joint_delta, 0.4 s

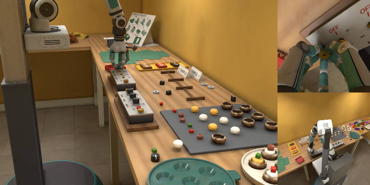R joints -13 32 127 8 22 -173, 442 100 82, -3 5 -100, -100 3 3, 20, tips 0 -18 147, 17 -5 146, 11 16 147, -10 14 146, -17 -5 146. Torso joints 772. Base. Camera 86 -1639 528, 25 91 -32, 96 -27 -1

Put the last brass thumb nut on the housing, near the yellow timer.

R506503504524488521485t500510495i488503494m492487493r506491494l511505494 B500500500
